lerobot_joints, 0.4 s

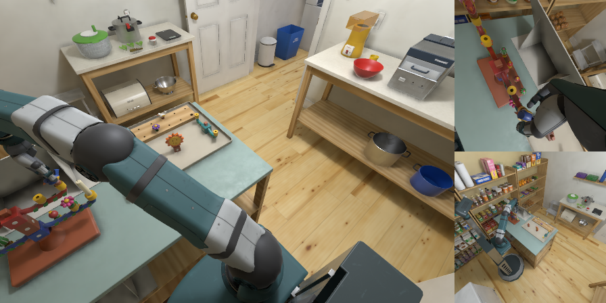R joints -27 48 49 83 6, 589 289 271, -56 -21 -80, 75 29 -60, 21, tips 15 22 125, 16 72 126, 6 44 74. Torso joints 687. Base. Head -40 49. Camera 0 123 776, 50 -43 -75, -64 -76 0
{"j1.pos": -26.9, "j2.pos": 48.1, "j3.pos": 48.5, "j4.pos": 83.4, "j5.pos": 6.0, "grip.pos": 22, "thumb_x.pos": 15.0, "thumb_y.pos": 21.9, "thumb_z.pos": 124.7, "index_x.pos": 15.5, "index_y.pos": 72.0, "index_z.pos": 125.9, "middle_x.pos": 6.4, "middle_y.pos": 43.6, "middle_z.pos": 74.4, "t1.pos": 686.7, "forward.pos": 0.0, "left.pos": 0.0, "turn_left.pos": 0.0, "pan.pos": -40.1, "tilt.pos": 48.7}

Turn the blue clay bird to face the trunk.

{"j1.pos": -26.9, "j2.pos": 48.1, "j3.pos": 48.6, "j4.pos": 83.3, "j5.pos": 6.0, "grip.pos": 10, "thumb_x.pos": 15.1, "thumb_y.pos": 30.2, "thumb_z.pos": 124.8, "index_x.pos": 15.5, "index_y.pos": 62.2, "index_z.pos": 126.0, "middle_x.pos": 6.3, "middle_y.pos": 43.7, "middle_z.pos": 73.7, "t1.pos": 686.7, "forward.pos": 0.0, "left.pos": 0.0, "turn_left.pos": 0.0, "pan.pos": -40.1, "tilt.pos": 48.7}
